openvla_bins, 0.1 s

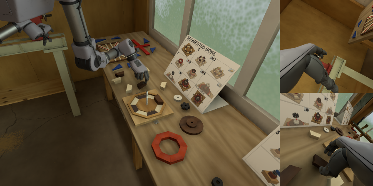R 10 -84 1078, 1 77 64, 73 43 -53, 46, tips 15 16 124, 23 77 125, 5 78 125, -11 40 66, -27 37 59. L -634 -386 1182, -36 26 90, -19 92 -35, 96, tips 15 12 123, 26 -105 124, 5 -106 125, -16 -106 122, -40 -102 103. Base. Camera 1461, -1 -77 -64

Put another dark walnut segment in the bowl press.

128 132 132 128 128 128 123 128 128 128 128 128 128 128 128 128 128 128 128 128 128 128 128 128 128 128 128 128 255 128 128 128 128 128 128 128 128 128 128 128 128 128 128 128 128 128 128
